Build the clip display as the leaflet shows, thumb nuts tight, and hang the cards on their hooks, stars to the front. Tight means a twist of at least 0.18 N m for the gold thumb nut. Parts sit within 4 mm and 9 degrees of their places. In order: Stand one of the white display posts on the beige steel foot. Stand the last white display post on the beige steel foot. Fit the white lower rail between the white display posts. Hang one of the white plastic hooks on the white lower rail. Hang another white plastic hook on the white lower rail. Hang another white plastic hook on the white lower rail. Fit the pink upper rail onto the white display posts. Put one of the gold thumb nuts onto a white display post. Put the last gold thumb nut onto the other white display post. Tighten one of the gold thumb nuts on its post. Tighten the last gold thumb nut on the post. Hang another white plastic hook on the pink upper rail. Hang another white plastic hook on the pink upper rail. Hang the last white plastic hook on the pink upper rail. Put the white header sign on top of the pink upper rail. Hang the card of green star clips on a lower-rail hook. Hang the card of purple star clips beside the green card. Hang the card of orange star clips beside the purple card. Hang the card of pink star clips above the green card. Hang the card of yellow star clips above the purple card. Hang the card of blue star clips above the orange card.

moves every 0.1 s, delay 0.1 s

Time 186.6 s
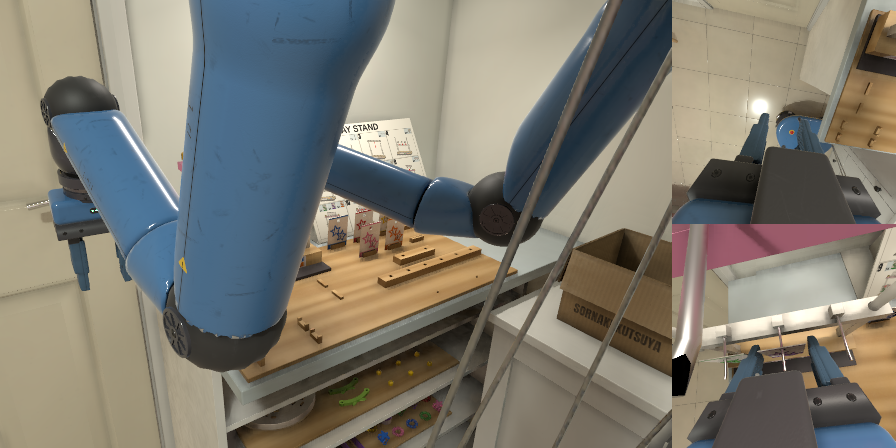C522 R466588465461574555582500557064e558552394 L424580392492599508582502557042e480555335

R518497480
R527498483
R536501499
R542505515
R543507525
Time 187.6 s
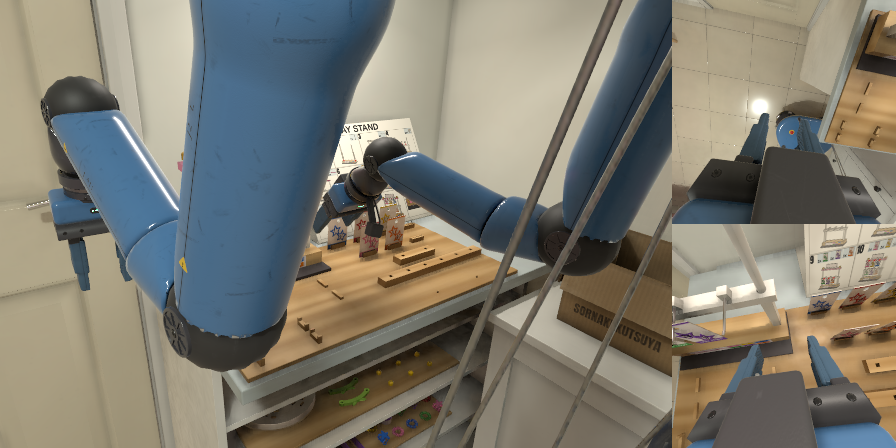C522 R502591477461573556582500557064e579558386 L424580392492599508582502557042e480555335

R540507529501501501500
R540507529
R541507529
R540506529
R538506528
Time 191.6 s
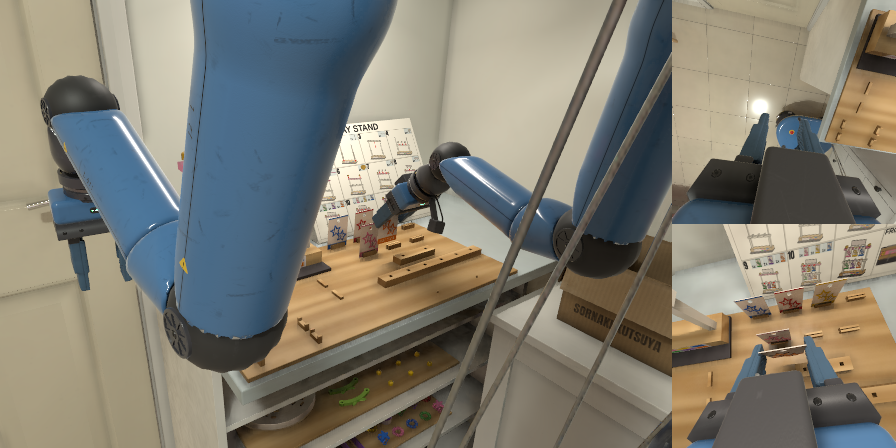C522 R530595492461572557582500557055e585559385 L424580391492599508582502557042e480555335

R460489473
R461489473499499500500
R461489472
R460489474
R460491478499500500500
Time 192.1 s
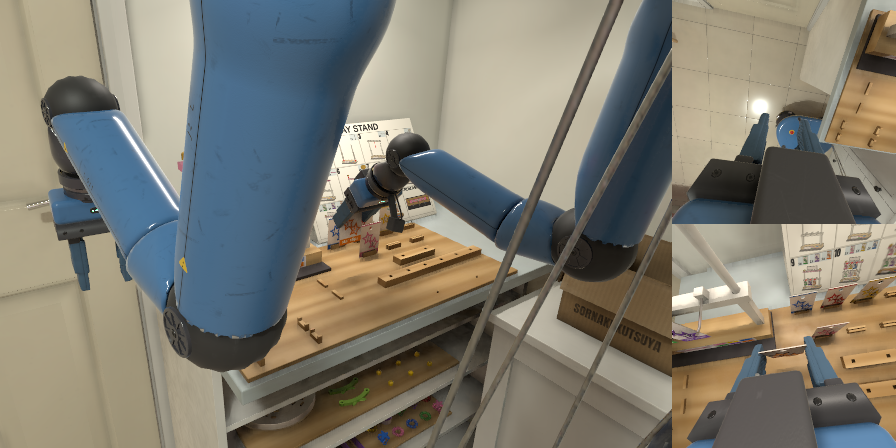C522 R508589476461573556582500557055e582559383 L424580392492599508582502557042e480555335

R460493483
R465495490
R472498497
R481499501
R489500502
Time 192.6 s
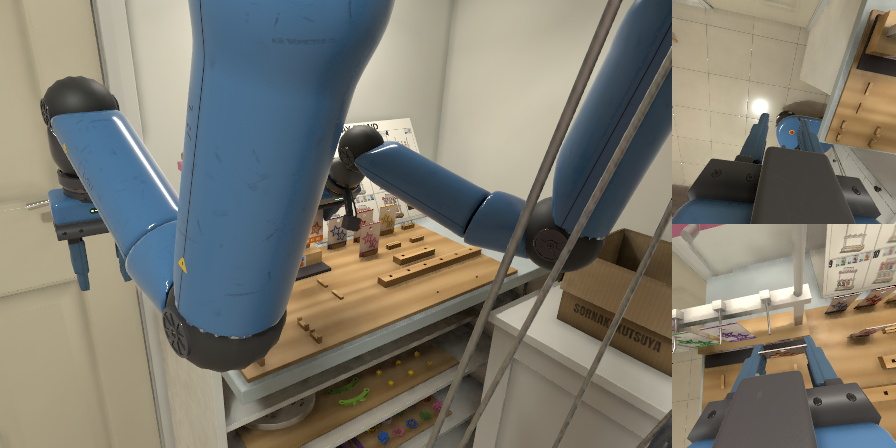C522 R489585468462574556582500557055e573557387 L424580392492599508582502557042e480555335

R495500501
hold
hold
R501500500
R500500501
R498500503
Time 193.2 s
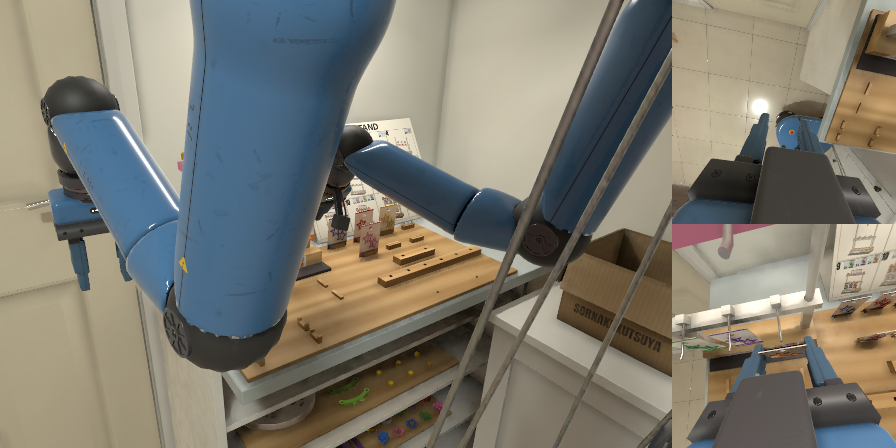C522 R485585469461574556582500557055e571556389 L424580392492599508582502557042e480555335

R496500506
R494500509
R493501511
R491501513
R491501513
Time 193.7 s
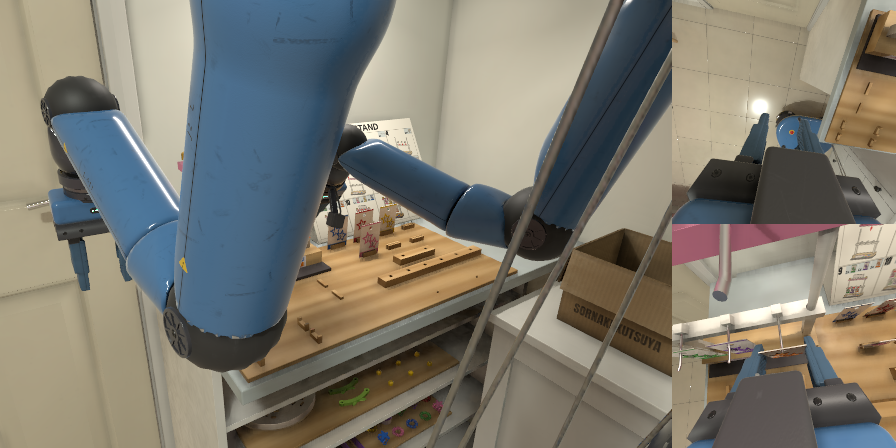C522 R483586473461574556582500557055e568555392 L424580392492599508582502557042e480555335

R494502508
R499504502
R501502500500500500500
hold
hold
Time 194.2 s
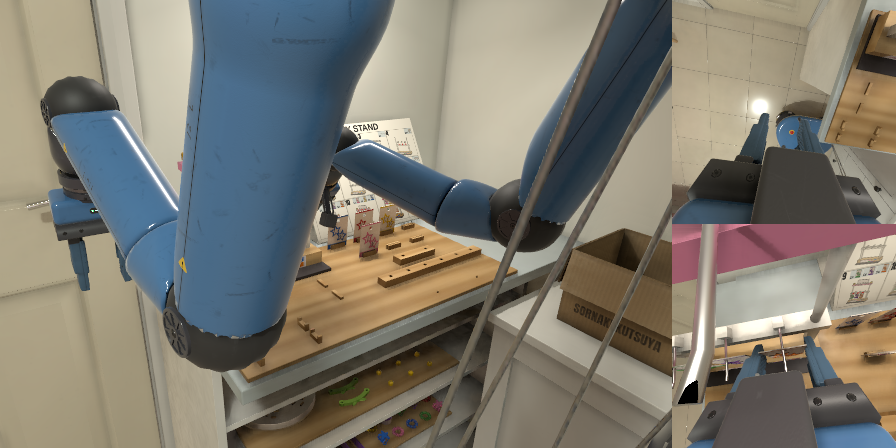C522 R480587476461574556582500557055e565554394 L424580392492599508582502557042e480555335

hold
R499500500500500500510
R499500500500500500509
hold
hold
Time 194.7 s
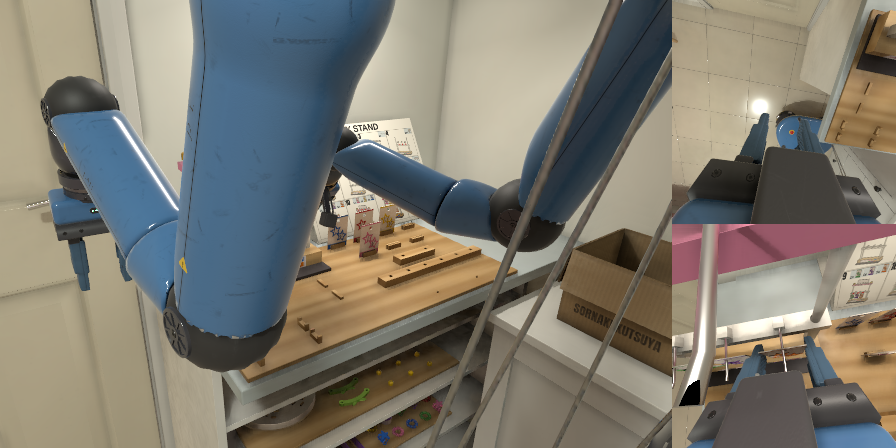C522 R480587476462574556582500557055e565554394 L424580392492599508582502557042e480555335

hold
hold
R501500499
R504499494
R509498488
R515497482
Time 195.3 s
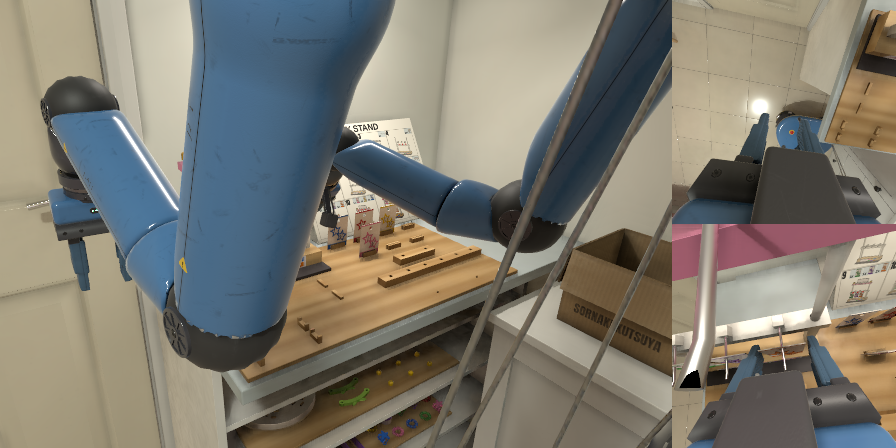C522 R481587475461574556582500557064e566554394 L424580392492599508582502557042e480555335

R522498481
R531503493
R538508508
R540511521
R538513527
